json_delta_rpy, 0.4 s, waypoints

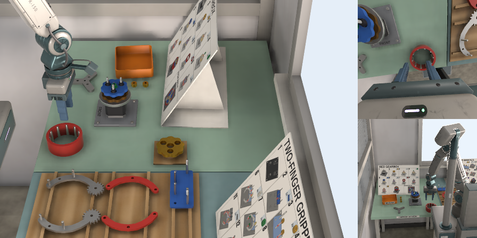R 314 210 105, 1 1 -100, -7 -100 -1, 46. Base. Camera 631 -1023 1104, -1 77 -64, 100 1 0

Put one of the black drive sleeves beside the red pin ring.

{"arm": {"position": {"x": 53.6, "y": 71.7, "z": 48.5}, "rotation": {"roll": 0.2, "pitch": 0.3, "yaw": -9.8}, "grip": 0.20}, "base": {"forward": -0.1, "left": 0.1, "turn_left": 0.0}}
